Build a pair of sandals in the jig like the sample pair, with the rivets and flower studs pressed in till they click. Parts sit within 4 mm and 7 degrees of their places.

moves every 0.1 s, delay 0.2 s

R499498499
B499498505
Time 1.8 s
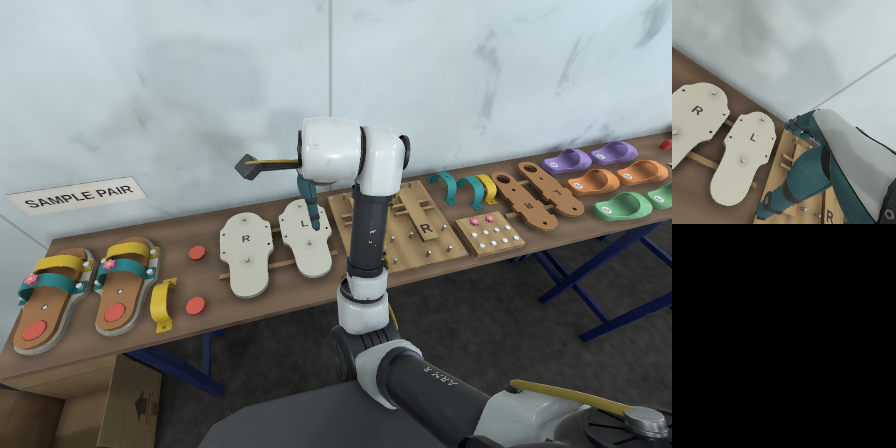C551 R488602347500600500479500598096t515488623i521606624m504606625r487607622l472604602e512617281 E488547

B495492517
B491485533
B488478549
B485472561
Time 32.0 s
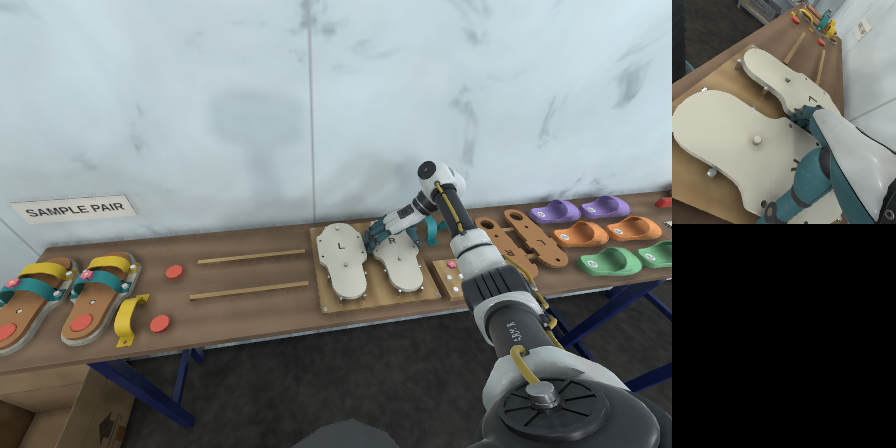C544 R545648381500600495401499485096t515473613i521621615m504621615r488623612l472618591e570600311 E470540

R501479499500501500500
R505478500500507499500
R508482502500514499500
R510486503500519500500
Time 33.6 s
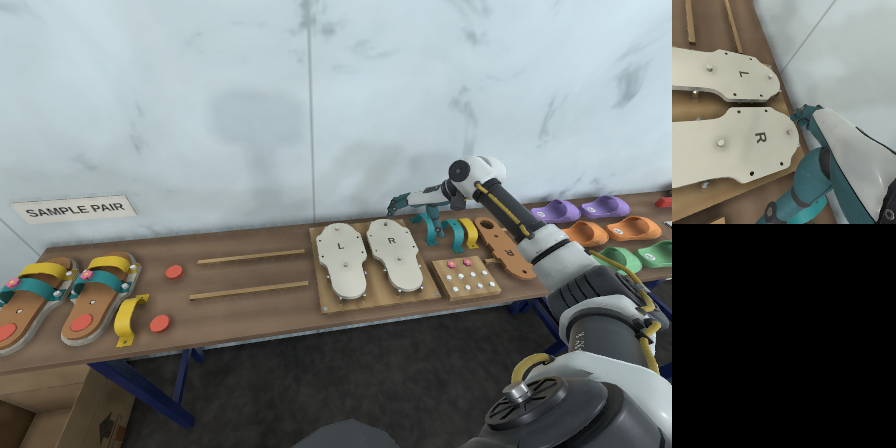C544 R558632388498600496417501556096t515473614i521621614m504621615r488623612l472618591e595587300 E470540

hold
Rt500500501i500499501
Rt500503503i501496504m500498502r500490504l500498502
Rt501508506i502491507m501493505r500456504l500482511
Rt501512507i502486509m502488508r501425480l505442511
Rt503511506m502487508r502431456l507425483
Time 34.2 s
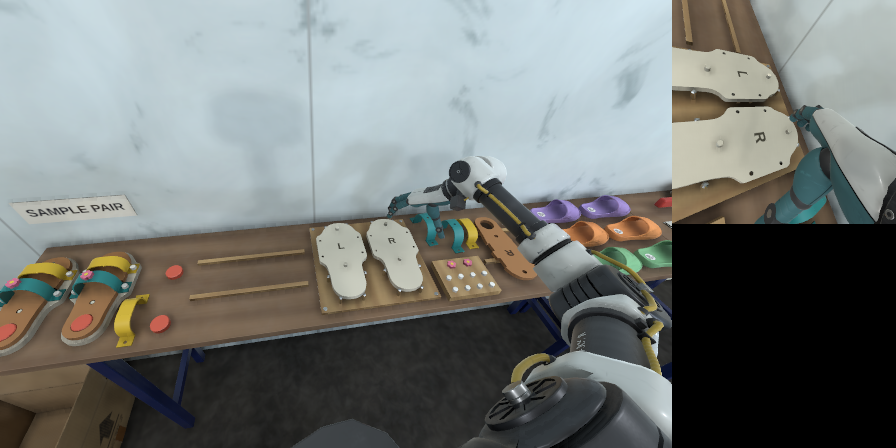C544 R557632388498600496417501556096t515478618i522615619m505617619r488595617l472608599e596586300 E470540

Rt503508504r501463454l506442458
Rt499504502r501490471l503476459
Rl501496481
Rl501500497
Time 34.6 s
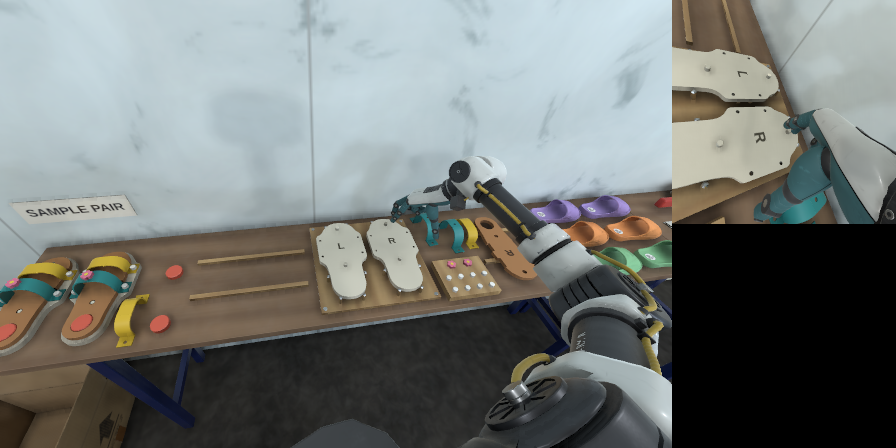C544 R557632388498600496417501556096t517487623i523606624m506607625r489541570l478539566e596586300 E470540

Rr501500498l500500498 B499498499
Rl501500498 B497494497
Rr500500499 B493487494
Rl500500498 B490480491
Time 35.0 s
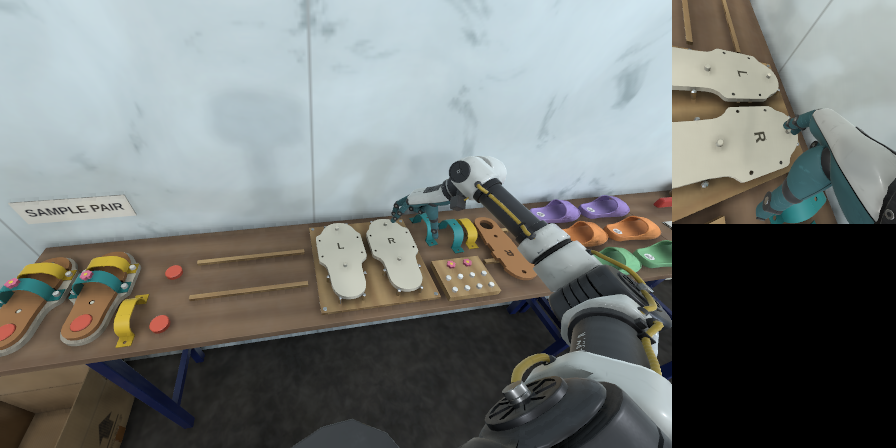C544 R558632388499600496417501556096t515488623i523606624m506606625r490541567l479539561e596586300 E470540

B486474488
B484469485
B482466483
B481465483
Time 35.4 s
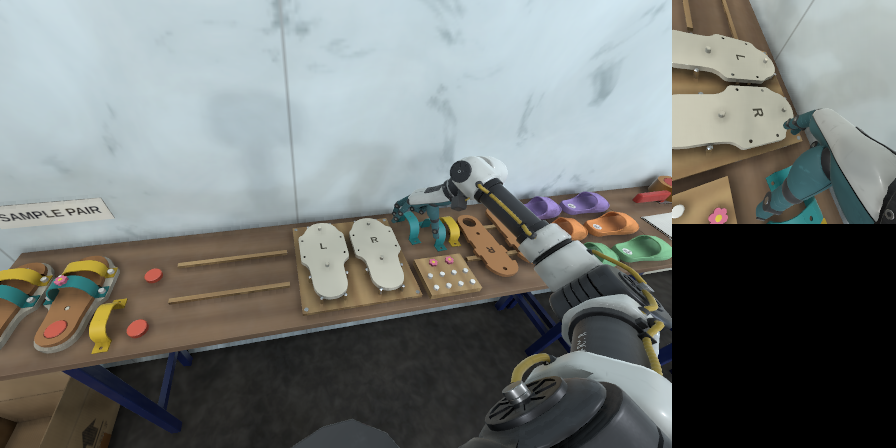C544 R558632388498600496417501556096t515488623i523606624m506606625r490540566l478539560e596586300 E470540

B481464483
B482465484
B483469485
B485472486
